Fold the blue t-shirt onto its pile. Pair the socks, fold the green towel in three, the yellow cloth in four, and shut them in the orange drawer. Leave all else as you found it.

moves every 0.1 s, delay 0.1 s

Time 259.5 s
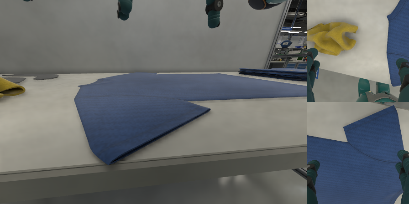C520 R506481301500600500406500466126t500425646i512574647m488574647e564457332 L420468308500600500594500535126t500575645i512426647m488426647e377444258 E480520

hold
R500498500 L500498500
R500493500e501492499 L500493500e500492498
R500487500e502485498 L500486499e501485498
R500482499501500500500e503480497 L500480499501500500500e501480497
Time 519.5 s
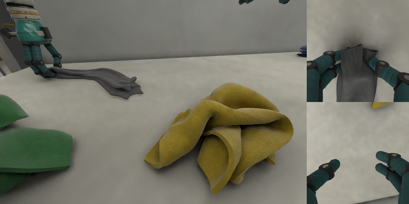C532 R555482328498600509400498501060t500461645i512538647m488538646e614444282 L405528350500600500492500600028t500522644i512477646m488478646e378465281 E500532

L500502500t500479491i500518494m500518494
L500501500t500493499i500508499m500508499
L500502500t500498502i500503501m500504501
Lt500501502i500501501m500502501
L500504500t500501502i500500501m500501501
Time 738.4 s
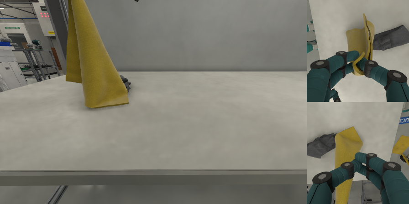C525 R488473318463593504492501400000t500498642i512503646m488503647e576451306 L446464332513599497495504600000t500506642i512494644m488491645e390432284 E500525

hold
Rt500496502m500500499
Rt500496502m500501500
Rt500496501
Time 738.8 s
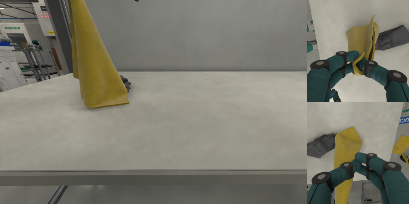C525 R488473318463593504492501400000t500498642i512503646m488503646e576451306 L446464332513599497495504600000t500506642i512494644m488491645e390432284 E500525

Ri500501501
hold
Ri500502501
hold
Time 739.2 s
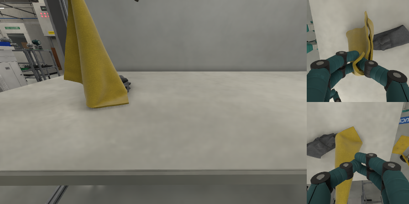C525 R488473318463593504492501400000t500497642i512503646m488504646e576451306 L446464332513599497495504600000t500506642i512494644m488491645e390432284 E500525

hold
hold
hold
hold
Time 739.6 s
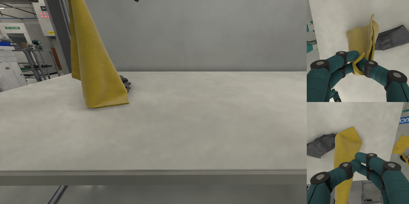C525 R488473318463593504492501400000t500496642i512503646m488504646e576451306 L446464332513599497495504600000t500506642i512494644m488491645e390432284 E500525

hold
Rm500499500
hold
hold
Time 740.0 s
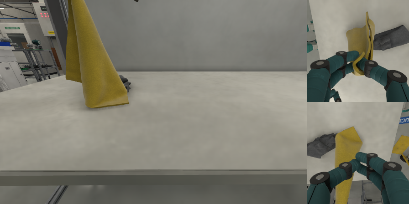C525 R488473318463593504492501400000t500495642i512504646m488504646e576451306 L446464332513599497495504600000t500506642i512494644m488491645e390432284 E500525

hold
Ri500499500
hold
Rt500499501
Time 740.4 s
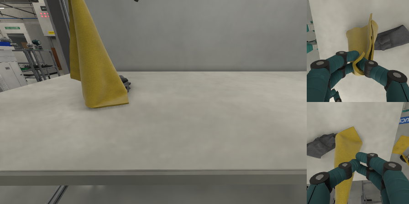C525 R488473318463593504492501400000t500495642i512505647m488503646e576451306 L446464332513599497495504600000t500506642i512494644m488491645e390432284 E500525

R500498500 L500498500
R500492499e496500500 L500492499501500500500e500499502
R500483498501500500500e494496499 L500482498e501495502
R500475499e493488497 L500475498501500500500e503487500
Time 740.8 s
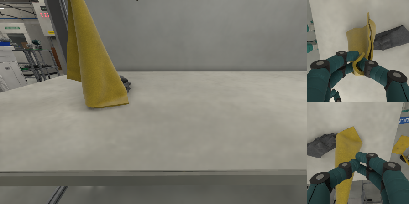C525 R488473317463593503493501400000t500495643i512504647m488503646e575453305 L446463332513599497495503600000t500506642i512494644m488491645e390433284 E500525

R500474499501500500500i500499499e493485496 L500473499e505485500
R500475499e495483494 L500474499501500500500e505483499
R500479499t500500501i500498499e496483492 L500479499e504482497
R500479499m500499500e497480490 L500479499e504479494
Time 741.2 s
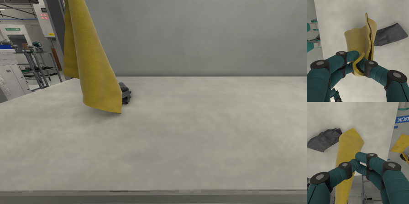C525 R488471316463593505492503400000t500495643i512504646m488503646e572455302 L446461330513599499495502600000t500506642i512494644m488491645e392436283 E500525

R500480500e497480489 L500480500e506479493
R500483500e496483488 L500483501e507482494
R500488501e496486486 L500488502e508484493
R500497503499500500500e497493486 L500498503499500500500e508490494
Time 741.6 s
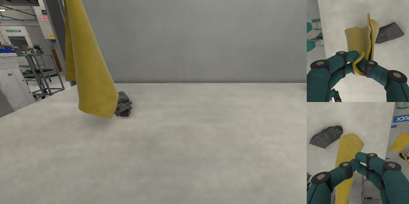C525 R488474314463593505492503400000t500495643i512504646m488503647e571459296 L446464329513599499495502600000t500506642i512494644m488491645e395439279 E500525

R500505503498500500500m500498499e497502493 L500506503498500500500
Re498506500 L500508502
hold
hold
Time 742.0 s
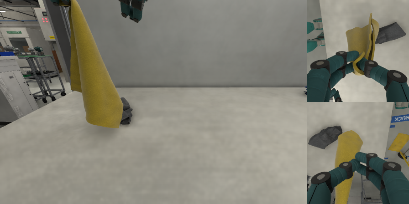C525 R488482315463593503492500400000t500495643i512504646m488503647e569466292 L446473329513599496495504600000t500506642i512494644m488491645e397444278 E500525

Ri500497499
L500498499
hold
hold
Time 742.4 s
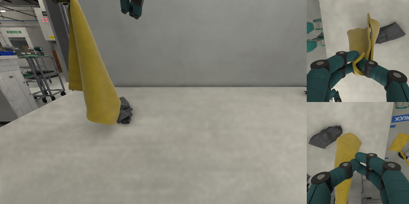C525 R488480314463593504492501400000t500495644i512504646m488503647e569465293 L446471329513599497495503600000t500506642i512494644m488491645e397444277 E500525

hold
hold
hold
hold
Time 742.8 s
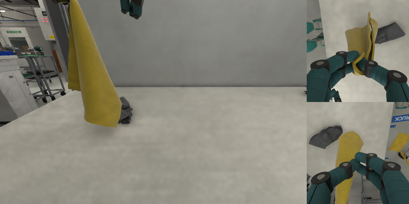C525 R488480314463593504492501400000t500495644i512503646m488503647e569465292 L446471329513599497495504600000t500506642i512494644m488491645e397444277 E500525

hold
hold
hold
hold
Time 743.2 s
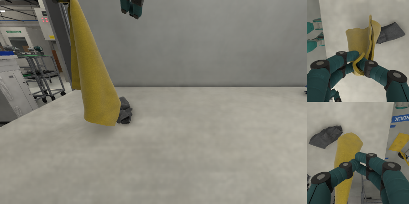C525 R488480314463593504492501400000t500495644i512503646m488503647e569465292 L446471329513599497495504600000t500506642i512494644m488491645e397444277 E500525

hold
hold
hold
hold
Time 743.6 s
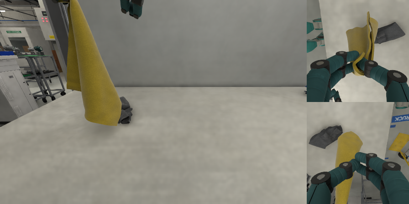C525 R488480314463593504492501400000t500495644i512503646m488503647e569465292 L446471329513599497495503600000t500506642i512494644m488491645e397444277 E500525

hold
hold
hold
hold
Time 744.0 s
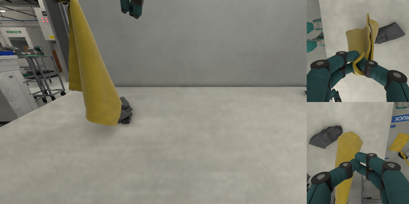C525 R488480314463593504492501400000t500495644i512503646m488503647e569465292 L446471329513599497495503600000t500506642i512494644m488491645e397444277 E500525

hold
hold
hold
hold
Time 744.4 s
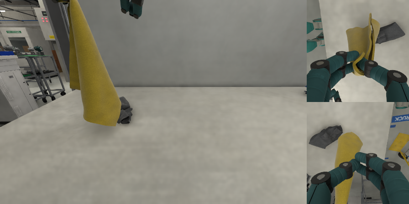C525 R488480314463593504492501400000t500495644i512503646m488503647e569465292 L446471329513599497495503600000t500506642i512494644m488491645e397444277 E500525

hold
hold
hold
hold
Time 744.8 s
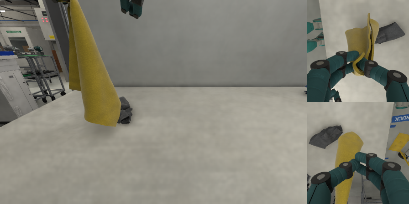C525 R488480314463593504492501400000t500495644i512503646m488503647e569465292 L446471329513599497495503600000t500506642i512494644m488491645e397444277 E500525

hold
hold
hold
hold
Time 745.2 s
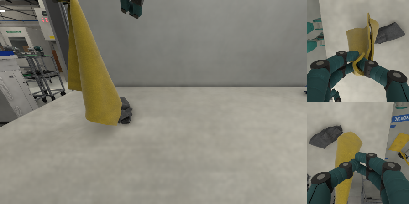C525 R488480314463593504492501400000t500495644i512503646m488503647e569465292 L446471329513599497495503600000t500506642i512494644m488491645e397444277 E500525

R504503500 L502499499501506501500e502495499
R508505500500499501500 L503498498502513502500e503490498
R510505500500499502500t500498500i500500499m500500499 L504496498502515502500e502488496
R510507500499500502500t500495501i500503500m500504500 L503498498502515502500e502489497
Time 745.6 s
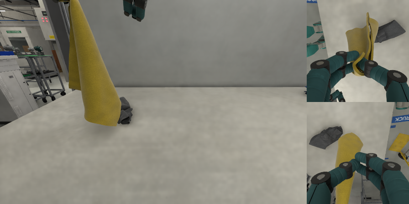C525 R490481314462593504493501400000t500495644i512503646m488503647e571466292 L447471329511599498504502600000t500506642i512494644m488491645e398442277 E500525

R509506500499500502500t500492501i500507500m500508500 L503497498502515502500e501490496
R509505500500499502500t500493502 L503497497502515502500e501490496
R509506500t500495501i500506500m500506500 L503498497502515502500
R509505501500499501500t500496500i500505500m500504500 L503496498503514501500
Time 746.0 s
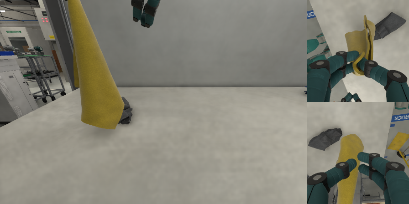C525 R495484314459591503494500400005t500488645i512509646m488510646e577471291 L448470328507600498530500595000t500506642i512494644m488492645e399436275 E500525

R508506501500499502500t500498500 L503497498502514501500
R508506500500500502500t500498500i500503500m500503500 L503498498502515502500
R508506500499500502500 L504498498502515502500e502493498
R508505501t500498500i500502500m500502500 L504498498502515502500e502489496
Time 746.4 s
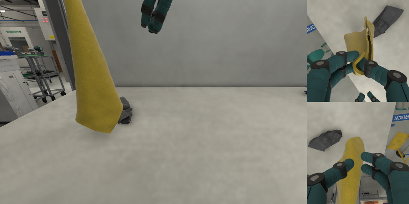C525 R498486315457590503495500400011t500485645i512513646m488513646e581473289 L449469327505600500548498588000t500506642i512494644m488492645e399436276 E500525

R508506500500499501500 L503498498502515502500e501493497
R508505500500499502500t500498500i500502500m500502500 L502498498503515501500
R508506501 L502498498503515501500
R507506501500499502500t500498500i500502500m500503500 L503498498502515502500
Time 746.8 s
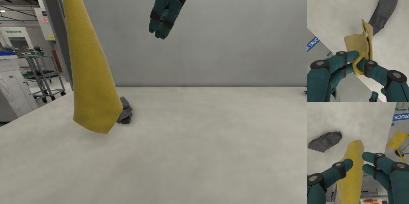C525 R502489315455589501496499400015t500483645i512516646m488515646e586477288 L451468326503600503569496572000t500506642i512494644m488492645e399433275 E500525

R507506500m500502500 L504498498502515502500
R507505500500500502500t500498500i500502500m500502500 L504498498502515502500
R507505500500500502500 L503498499502515502500
R506506500t500498500i500503500m500502500 L502499499502514502500
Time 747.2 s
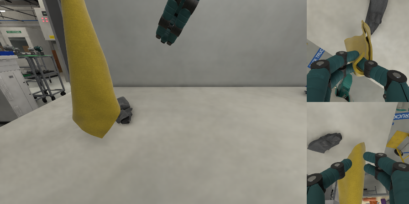C525 R504491315453588501496500400019t500481645i512517646m488518646e588479286 L452467325501600506582496557000t500506642i512494644m488493645e400433275 E500525

R506506501499499501500 L503499499502514501500
R506506501499499502500t500498500i500502500m500502500 L503499499502515501500
R506506501500499502500 L503499499502515502500m500520490
R506505500t500498500i500502500m500502500 L503499499502515502500
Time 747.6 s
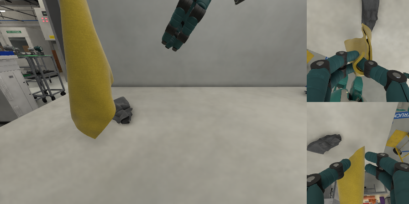C525 R507494315450587500497499400024t500479645i512520646m488520646e592482284 L453466325500600509594497534000t500506642i512494644m488493644e400433275 E500525

R505505500500500502500 L503499499502515502500
R504505501t500498500i500502500m500503500 L502500499502515501500
R505506501500499502500i500502500m500502500 L503500499502515501500
R505506501 L502499499502515502500
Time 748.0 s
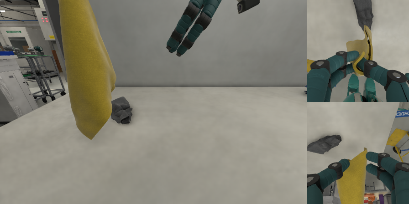C525 R509496315448586500498499400027t500477645i512522646m488522646e594484283 L454466325499599512599499515000t500505642i512494644m488493644e400434275 E500525

R504506500500499501500m500501500 L503499500502515502500
R504505500500500502500t500499500i500501500 L503500500501515502500
R504505501500500502500 L503500500500516502500
R504505501i500501500m500501500 L503500500500516502500
